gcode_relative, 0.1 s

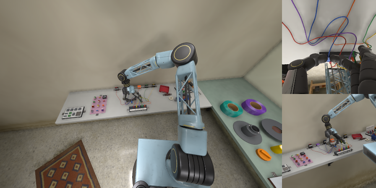R 557 331 67, -23 -18 -95, 21 -97 13, 5, tips 0 -16 159, 30 99 175, 0 12 161, -30 95 176. Camera 17 208 831, 64 4 -77, 6 -100 0

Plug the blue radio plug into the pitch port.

G91 G1 X-0.6 Y2.1 Z7.1 A-1.7 B-2.8 C-2.4 S0.0
M100 (thumb) 0.0 0.9 -0.4
M100 (middle) 0.0 -2.1 -0.9
